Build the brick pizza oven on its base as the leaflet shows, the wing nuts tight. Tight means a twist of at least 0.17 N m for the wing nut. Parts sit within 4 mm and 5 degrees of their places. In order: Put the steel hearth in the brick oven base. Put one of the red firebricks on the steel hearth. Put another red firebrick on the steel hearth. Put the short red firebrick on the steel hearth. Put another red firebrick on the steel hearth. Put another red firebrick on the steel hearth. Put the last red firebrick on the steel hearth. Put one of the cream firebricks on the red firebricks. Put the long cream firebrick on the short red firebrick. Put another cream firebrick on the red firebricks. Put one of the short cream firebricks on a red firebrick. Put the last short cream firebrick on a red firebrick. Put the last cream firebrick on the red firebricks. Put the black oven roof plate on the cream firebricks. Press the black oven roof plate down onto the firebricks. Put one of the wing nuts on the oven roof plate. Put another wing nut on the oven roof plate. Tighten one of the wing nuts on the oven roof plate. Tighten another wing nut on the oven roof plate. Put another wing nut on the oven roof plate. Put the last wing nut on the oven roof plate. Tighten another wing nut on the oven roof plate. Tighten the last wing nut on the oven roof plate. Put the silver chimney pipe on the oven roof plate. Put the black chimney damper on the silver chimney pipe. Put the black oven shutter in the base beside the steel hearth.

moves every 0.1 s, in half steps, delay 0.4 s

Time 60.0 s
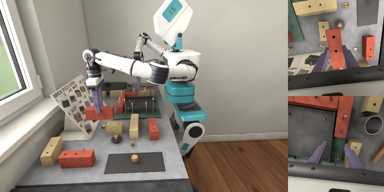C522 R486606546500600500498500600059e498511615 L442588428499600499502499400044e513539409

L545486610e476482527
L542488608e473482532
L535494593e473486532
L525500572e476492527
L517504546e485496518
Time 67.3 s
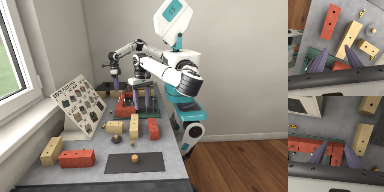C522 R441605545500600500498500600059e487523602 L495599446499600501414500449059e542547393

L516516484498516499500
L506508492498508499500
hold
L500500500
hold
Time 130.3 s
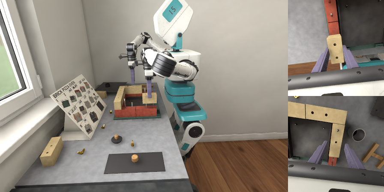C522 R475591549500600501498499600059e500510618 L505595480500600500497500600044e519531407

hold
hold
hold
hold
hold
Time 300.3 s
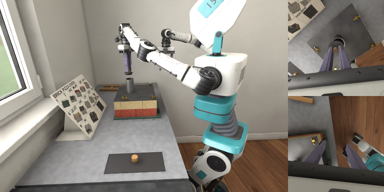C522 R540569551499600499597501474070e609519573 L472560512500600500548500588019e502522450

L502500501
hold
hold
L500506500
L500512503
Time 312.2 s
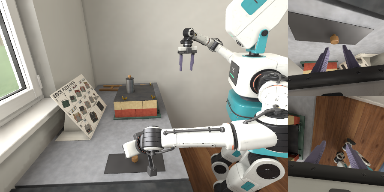C522 R578569544500600500599500510070e641528576 L483620384469571564410500456046e576555327

L500506500
hold
hold
L500504500500500500460
L500504500500500500460
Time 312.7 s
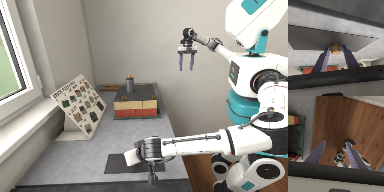C522 R578569544500600500599500510070e641528576 L483627384468570564411500455045e575558328

L500504500498500499460
L500504500498500499465
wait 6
R501492508 L503492502498502499500e501486498
R506482519e513490499 L510480507496504499500e502484497
R513468536e526478498 L524460522491510499500
R519454550e532470496 L538440537488516499500
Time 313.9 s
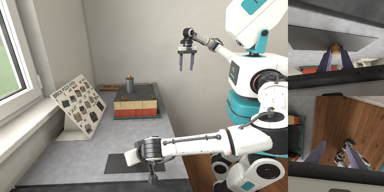C522 R578569544500600500599500510070e641528576 L483627384468571563411500455027e575558328

R522450555e532468493 L556430549481520499500
R519452553e526470491 L568430560476526500500
R516462540e517478493 L574430565474530502500
R509476526e509486494 L576432569473530503500
R504490512e502492497 L576434569472530505500
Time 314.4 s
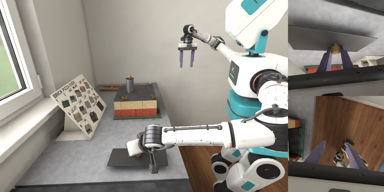C522 R580562551500600500599500510070e645524575 L488621388474575561408498462027e576554327

R502498504 L575434567474532506500
L575432567475532507500
L575432567474530509500
L574432569475530512500
L572432568476530513500e462442557
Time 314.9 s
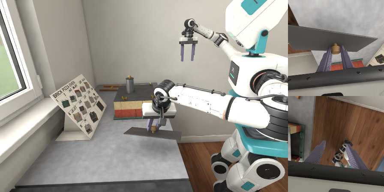C522 R583554561500600500599500510070e650519574 L508603406486589544401490488027e575547328

L569434568476532513500e464436565
L565440571477532515500e466434576
L552460576477530518500e467440585
L535480579479530519500e470446594
L513504585482530519500e470462601
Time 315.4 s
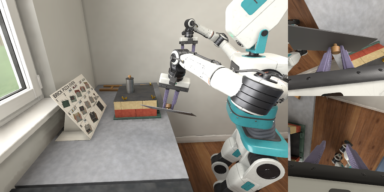C522 R583554561500600500599500510070e650519574 L528586424487596524404481520027e566535340

L497524591484530523500e472476605
L489536595485530524500e477486609
L484540599485530524500e484494613
L483542601487528525500e489500612
L483542601490530527500e497506608
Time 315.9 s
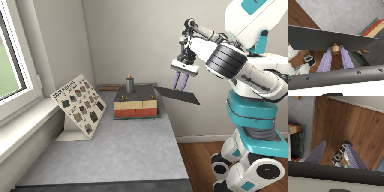C522 R583554561500600500599500510070e650519574 L539578446475596509418474551027e556520365

L483540601492530529500e505510601
L483540601492530529500e508518599
L482540602495530528500e512526594
L482540602496530529500e517528588
L482540602498530530500e522530584
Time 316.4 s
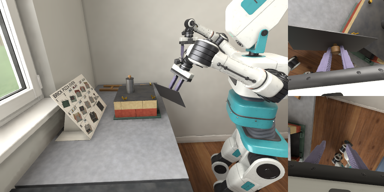C522 R583554561500600500599500510070e650519574 L535590473455589506443466575027e552519395

L484538599499528529500e523534575
L486536586503524524500e521534561
L487532567503520520500
L490524542502512514500
L495516521501506508500
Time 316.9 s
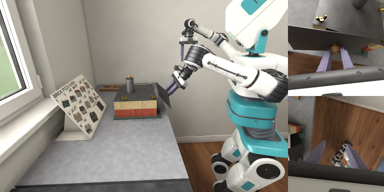C522 R583554561500600500599500510070e650519574 L531603501436575517477460589027e556526421

L495506507
L497500500500502503500
hold
hold
hold
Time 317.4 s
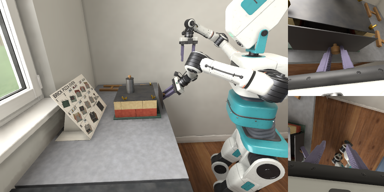C522 R583554561500600500599500510070e650519574 L528612517430565528497457590027e560534433

hold
L498494499500498503500
hold
L500494500
hold
hold
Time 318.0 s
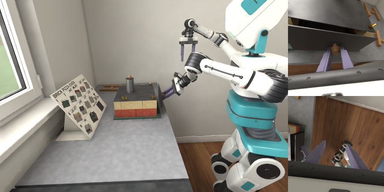C522 R583554561500600500599500510070e650519574 L528612518429565529498457590027e560535433

hold
L496496499
L487498498
L477500498
L471498499
L476496500500502503500
L486496500
L496498499
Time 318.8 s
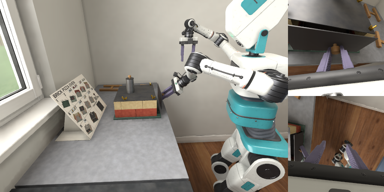C522 R583554561500600500599500510070e650519574 L526612518429564529498457590027e559535433

L498496499
hold
hold
hold
hold
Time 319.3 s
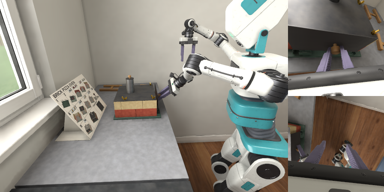C522 R583554561500600500599500510070e650519574 L521612518429564529499457590027e558536431

L503496500
L504496501
hold
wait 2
L500498500
L498502499499498502500
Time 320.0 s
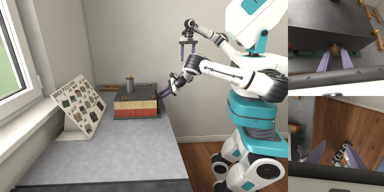C522 R583554561500600500599500510070e650519574 L521612518429564529499457590027e558536431

L498506499
L500508500
L501506498
L501506498
L501508498
L500510497
L498512499e496520499
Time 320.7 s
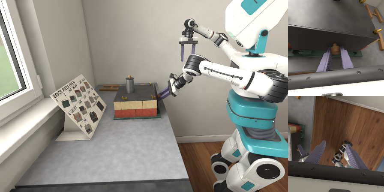C522 R583554561500600500599500510070e650519574 L521614518429564528498458591027e558537432

L500506500e494522498
L500504500e495516497
Le498506499
hold
hold
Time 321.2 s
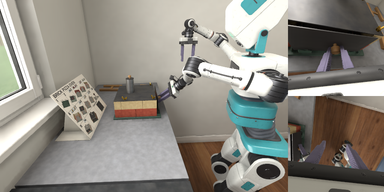C522 R583554561500600500599500510070e650519574 L521617518429564528498458591027e558540432

L498502499500500500517
hold
hold
hold
hold
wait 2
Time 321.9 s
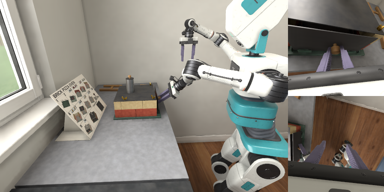C522 R583554561500600500599500510070e650519574 L521618518429564528498458591027e557542432

hold
L503496500
L507490497
L512480496
L519472494
L526464491
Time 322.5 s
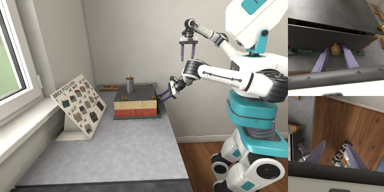C522 R583554561500600500599500510070e650519574 L521618517428564528498458591044e557542432

L530460489
L528456488
L528456488
L526462491
L520470492
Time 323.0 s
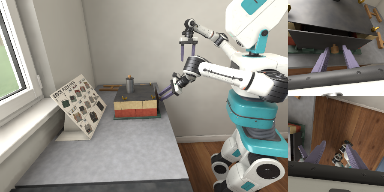C522 R583554561500600500599500510070e650519574 L526611516428564528498458591044e557538430

L513480495e506482499
L508488496e504486498
Le503494500
hold
L500500500
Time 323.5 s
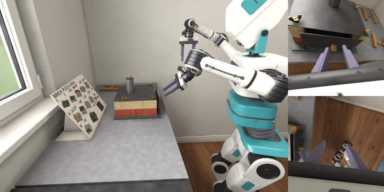C522 R583554561500600500599500510070e650519574 L532600513429564528498458591044e558531428

hold
hold
hold
hold
L500502500
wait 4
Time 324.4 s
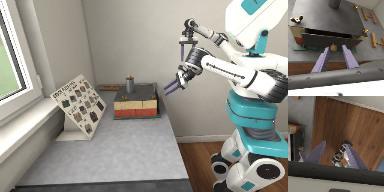C522 R583554561500600500599500510070e650519574 L533599512428564528498458591044e558529427

hold
hold
hold
hold
hold
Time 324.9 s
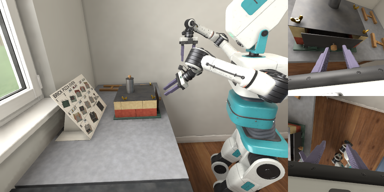C522 R583554561500600500599500510070e650519574 L533600512429564528498458591044e558529427

hold
hold
hold
